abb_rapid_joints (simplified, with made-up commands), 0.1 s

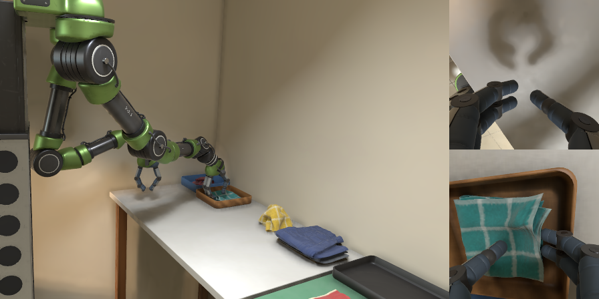R joints -39 41 45 -34 -45 -134, 664 184 842, 18 3 -98, -97 -15 -18, 41, tips 0 -30 145, 12 28 147, -12 28 147. L joints 15 -21 131 23 -77 145, 375 256 867, 0 0 -100, 93 -37 0, 15, tips 0 16 145, 12 -16 147, -12 -15 147. Torso joints 630. Base. Camera -37 -1337 1376, 42 89 -20, 91 -42 6
T_ROB_R: MoveAbsJ [-39.3,40.6,45.2,-34.0,-44.7,-133.8], v10, fine, tool0;
T_ROB_R: g_MoveTo 41.3;
T_ROB_R: Set_thumb [0.0,-30.0,145.4];
T_ROB_R: Set_index [11.5,28.4,146.7];
T_ROB_R: Set_middle [-11.5,28.4,146.8];
T_ROB_L: MoveAbsJ [15.0,-21.0,131.1,23.3,-77.0,145.1], v10, fine, tool0;
T_ROB_L: g_MoveTo 14.8;
T_ROB_L: Set_thumb [0.0,16.2,145.4];
T_ROB_L: Set_index [11.5,-15.9,146.5];
T_ROB_L: Set_middle [-11.5,-15.4,146.5];
Set_torso [630.0];
Set_base [0.0,0.0,0.0];

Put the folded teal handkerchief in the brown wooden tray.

T_ROB_R: MoveAbsJ [-39.1,41.4,44.7,-32.0,-45.9,-135.4], v80, fine, tool0;
T_ROB_R: g_MoveTo 41.1;
T_ROB_R: Set_thumb [0.0,-29.4,145.5];
T_ROB_R: Set_index [11.5,29.3,146.6];
T_ROB_R: Set_middle [-11.5,29.1,146.8];
T_ROB_L: g_MoveTo 15.1;
T_ROB_L: Set_thumb [0.0,16.4,145.5];
T_ROB_L: Set_index [11.5,-15.9,146.8];
T_ROB_L: Set_middle [-11.5,-15.5,146.3];
Set_base [0.2,0.0,0.0];
